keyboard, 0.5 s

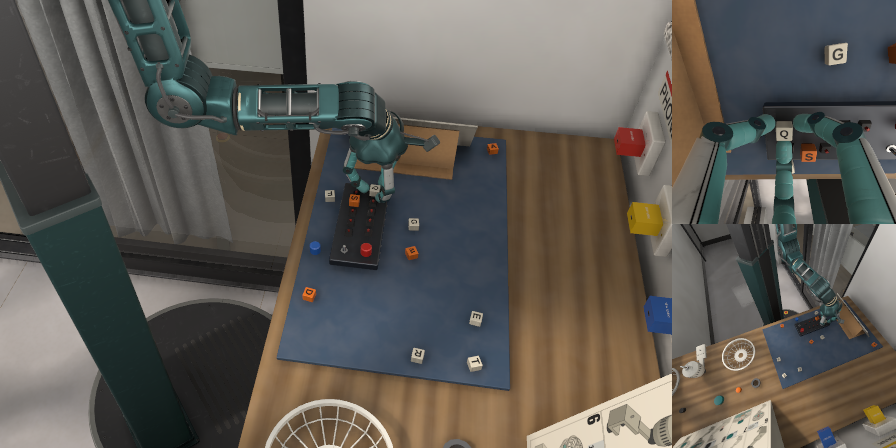R 67 885 872, 0 100 0, -64 0 -77, 24, tips 0 -20 153, 18 10 153, -17 10 152. Base. Camera 932, -1 75 66, 100 1 0

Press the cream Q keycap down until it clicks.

> r6 z4
